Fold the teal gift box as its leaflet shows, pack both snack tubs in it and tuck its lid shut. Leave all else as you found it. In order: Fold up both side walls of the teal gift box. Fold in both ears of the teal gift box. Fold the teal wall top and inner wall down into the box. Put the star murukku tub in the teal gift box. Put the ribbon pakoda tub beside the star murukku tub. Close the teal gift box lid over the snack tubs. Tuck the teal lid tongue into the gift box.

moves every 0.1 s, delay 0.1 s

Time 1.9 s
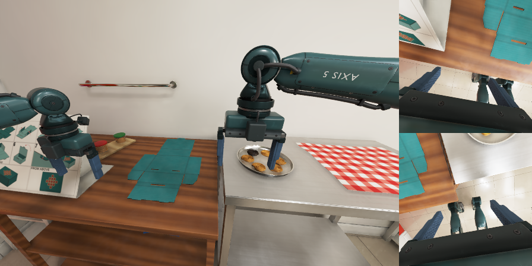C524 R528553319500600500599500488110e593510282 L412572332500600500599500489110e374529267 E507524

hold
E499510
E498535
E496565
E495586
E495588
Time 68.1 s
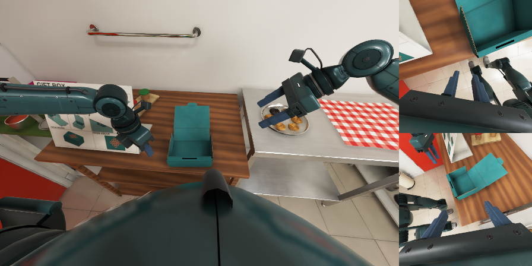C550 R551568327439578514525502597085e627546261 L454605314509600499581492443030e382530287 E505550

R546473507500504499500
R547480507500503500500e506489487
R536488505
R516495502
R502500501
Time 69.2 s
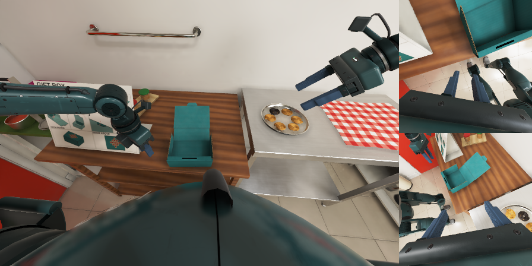C550 R571559330440578518530501595085e630542255 L454605314509600499582493443030e382530288 E505550

B507511519
B510515525
B512519532
B514523538
B516527544
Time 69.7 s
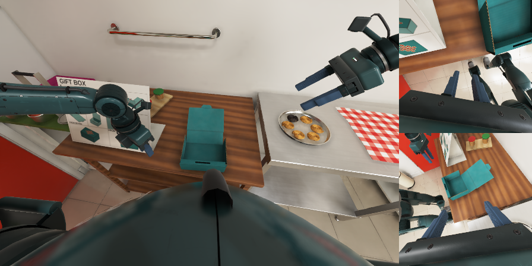C550 R571559330440578517530501595085e630542255 L454605314509600499582493443030e382530288 E505550

B518529548
B520532553
B521534556
B521536559
B522537562
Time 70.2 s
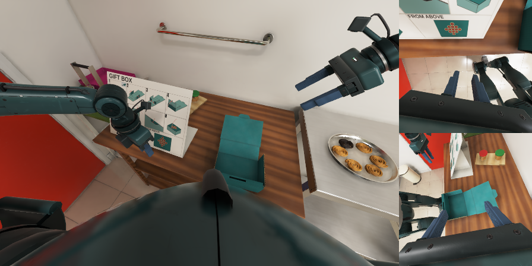C550 R571559330440578517530502596085e630542255 L454605314509600499582493443030e382530287 E505550

B523538562
B523538562
B522538563
B522538563
B522536559
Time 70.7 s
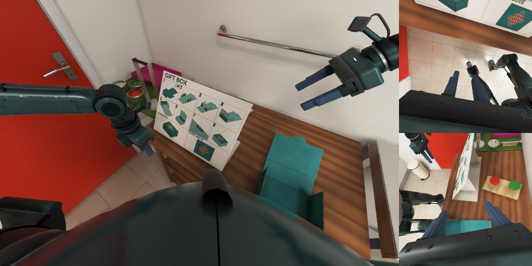C550 R571559330440578517530502596085e630542255 L454605314509600499582492443030e382530287 E505550

B521534556
R501500499500500500500 B520533555
B518529549
B516526544
B514523539
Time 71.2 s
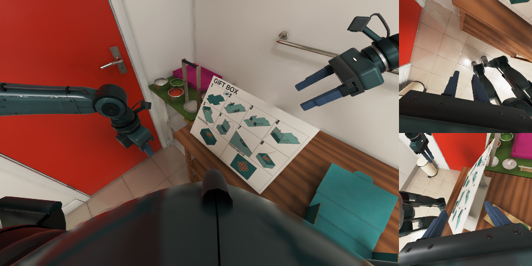C550 R571559330440578517529502596085e630542255 L454605314509600499581492443030e382530287 E505550

B512520533
B510516527
B508512520
B505508513
B502503506
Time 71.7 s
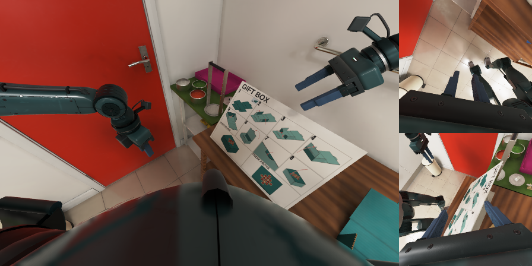C550 R571559330440578517530502596085e630542255 L454605314509600499581492443030e382530287 E505550

hold
hold
hold
hold
hold
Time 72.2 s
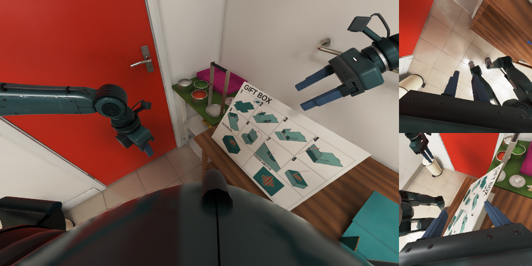C550 R571559330440578517530502596085e630542255 L454605314509600499582492443030e382530287 E505550

hold
R524499504500504499500
R547500509499508499503
R553510509499512499500
R551522510499514498500
R548531510499514497500
